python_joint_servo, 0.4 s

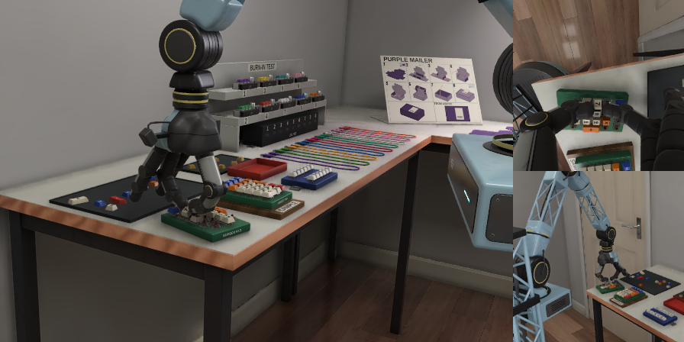R joints -7 31 -8 122 8 28 22, 607 3 35, 1 -1 -100, 87 -49 1, 11, tips 0 -19 158, 30 113 167, 0 15 160, -30 113 167. Torso joints 454. Camera 286 900 340, 21 -95 -24, -97 -23 4
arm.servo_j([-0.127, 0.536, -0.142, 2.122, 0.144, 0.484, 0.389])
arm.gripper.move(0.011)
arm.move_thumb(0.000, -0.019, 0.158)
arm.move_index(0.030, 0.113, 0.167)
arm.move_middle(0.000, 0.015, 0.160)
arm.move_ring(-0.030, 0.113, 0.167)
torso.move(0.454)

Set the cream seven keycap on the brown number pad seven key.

arm.servo_j([-0.131, 0.524, -0.146, 2.122, 0.141, 0.496, 0.392])
arm.gripper.move(0.000)
arm.move_thumb(0.000, -0.017, 0.157)
arm.move_index(0.030, 0.113, 0.166)
arm.move_middle(0.000, 0.012, 0.158)
